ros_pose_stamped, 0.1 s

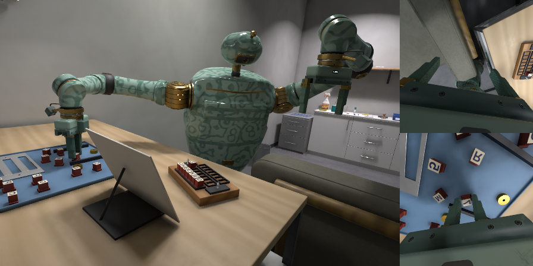R 318 -589 30, -1 0 -100, -97 23 1, 25. L 512 142 231, 0 0 -100, 0 -100 0, 110. Base. Camera 1079 -331 301, -95 20 -24, 19 98 6
right_pose: {position: {x: 0.3176, y: -0.5891, z: 0.0305}, orientation: {x: 0.622, y: -0.783, z: -0.004, w: 0.002}}
right_gripper: {position: 0.0246}
left_pose: {position: {x: 0.5123, y: 0.1423, z: 0.2312}, orientation: {x: -1.000, y: 0.000, z: 0.001, w: 0.000}}
left_gripper: {position: 0.1100}
base: {forward: 0.0000, left: 0.0000, turn_left: 0.000}

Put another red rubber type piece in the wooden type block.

right_pose: {position: {x: 0.3171, y: -0.5892, z: 0.0309}, orientation: {x: 0.622, y: -0.783, z: -0.004, w: 0.002}}
right_gripper: {position: 0.0126}
left_pose: {position: {x: 0.5123, y: 0.1425, z: 0.2312}, orientation: {x: -1.000, y: 0.000, z: 0.001, w: 0.000}}
base: {forward: 0.0000, left: -0.0001, turn_left: 0.000}
